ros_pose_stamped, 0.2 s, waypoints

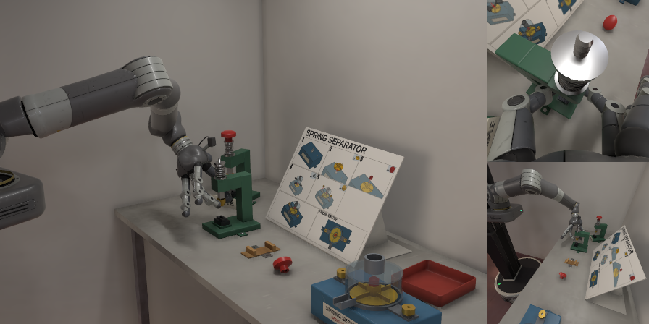R 676 -135 919, 9 -68 -73, -99 -16 3, 33, tips 0 -29 176, 30 125 157, 0 27 178, -30 124 157. Base. Camera -625 -1369 1528, 72 64 -27, 65 -76 -3
pose: {position: {x: 0.6758, y: -0.1355, z: 0.9187}, orientation: {x: 0.712, y: -0.600, z: 0.270, w: 0.247}}
gripper: {position: 0.0327}
thumb: {thumb_x: 0.0000, thumb_y: -0.0291, thumb_z: 0.1758}
index: {index_x: 0.0303, index_y: 0.1247, index_z: 0.1567}
middle: {middle_x: 0.0000, middle_y: 0.0268, middle_z: 0.1783}
ring: {ring_x: -0.0303, ring_y: 0.1245, ring_z: 0.1572}
base: {forward: 0.0000, left: 0.0000, turn_left: 0.000}

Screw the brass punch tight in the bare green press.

pose: {position: {x: 0.6763, y: -0.1337, z: 0.9189}, orientation: {x: 0.654, y: -0.662, z: 0.243, w: 0.275}}
gripper: {position: 0.0326}
thumb: {thumb_x: 0.0000, thumb_y: -0.0290, thumb_z: 0.1759}
index: {index_x: 0.0303, index_y: 0.1243, index_z: 0.1571}
middle: {middle_x: 0.0000, middle_y: 0.0260, middle_z: 0.1783}
ring: {ring_x: -0.0303, ring_y: 0.1246, ring_z: 0.1574}
base: {forward: -0.0001, left: 0.0000, turn_left: 0.000}
